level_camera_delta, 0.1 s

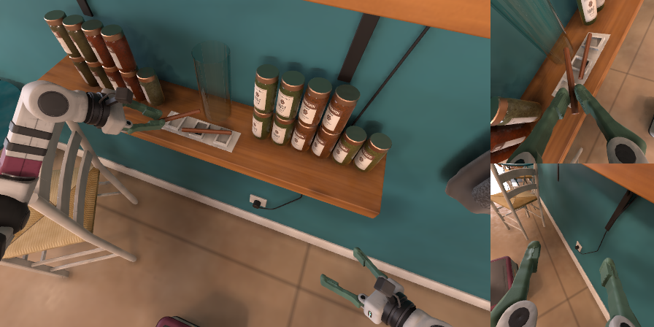R 239 646 104, -52 50 70, 83 9 55, 100. L -207 473 409, 65 66 38, 35 18 -92, 10. Camera 1479, 1 86 52, 100 -1 0

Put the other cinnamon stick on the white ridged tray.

L501500508503516502496
